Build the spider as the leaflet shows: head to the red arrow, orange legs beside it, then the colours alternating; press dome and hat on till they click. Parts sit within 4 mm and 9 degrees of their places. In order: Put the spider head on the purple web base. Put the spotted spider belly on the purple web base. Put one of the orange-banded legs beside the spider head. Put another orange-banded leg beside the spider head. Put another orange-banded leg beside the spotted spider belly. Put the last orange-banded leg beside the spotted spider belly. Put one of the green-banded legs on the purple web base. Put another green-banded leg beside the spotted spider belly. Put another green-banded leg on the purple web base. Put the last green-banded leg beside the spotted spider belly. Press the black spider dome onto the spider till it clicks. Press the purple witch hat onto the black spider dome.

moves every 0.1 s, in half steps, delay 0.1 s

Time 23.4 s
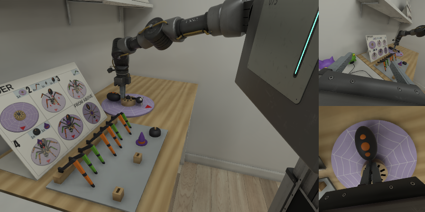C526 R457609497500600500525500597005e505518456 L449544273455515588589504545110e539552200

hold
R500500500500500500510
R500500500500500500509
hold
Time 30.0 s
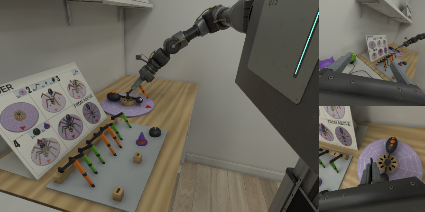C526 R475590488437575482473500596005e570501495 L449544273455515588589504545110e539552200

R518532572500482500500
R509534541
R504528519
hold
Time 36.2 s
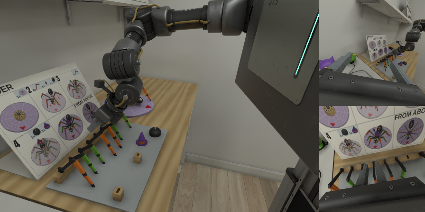C526 R450592390437576516524500597020e489507431 L449544273455515588589504545110e539552200

hold
hold
R500512500
R501524502
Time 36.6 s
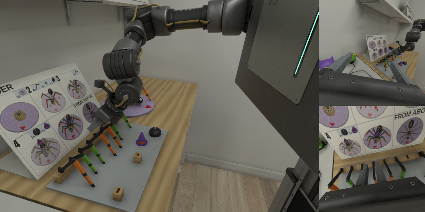C526 R450592390437576516524500597020e489508431 L449544273455515588589504545110e539552200

R501542502
R501548502
R502548499
R500534500
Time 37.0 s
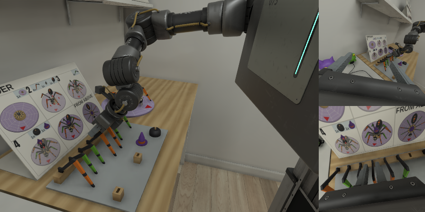C526 R450600390437576516525500597020e491514432 L449544273455515588589504545110e539552200

R502520499
hold
hold
R500500500500500500480
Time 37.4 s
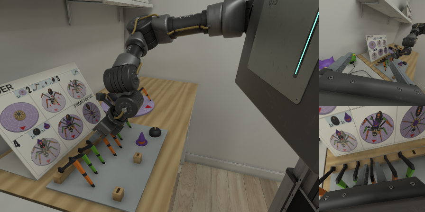C526 R451603390437576516525500597020e491516432 L449544273455515588589504545110e539552200

hold
hold
hold
hold
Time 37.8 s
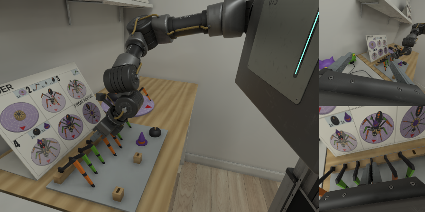C526 R451603390437576516525500597005e491516432 L449544273455515588589504545110e539552200

hold
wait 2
R500478500
R501454502
R503432510500502500500e490446499
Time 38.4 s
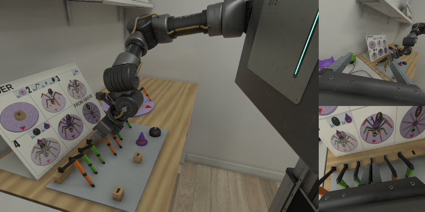C526 R451600390437576516524500597005e491513432 L449544273455515588589504545110e539552200

R507430524500506500500e486424496
R513448559500512500500e495414507
R520474597500518500500e510438542
R530494633500524500500e531466579
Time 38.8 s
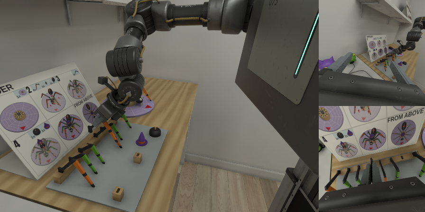C526 R453590399437575520530500595005e490500435 L449544273455515588589504545110e539552200

R533500654500528500500
R537502663500530500500
R537502663502530499500e578506621
R538500660502530499500e588502618
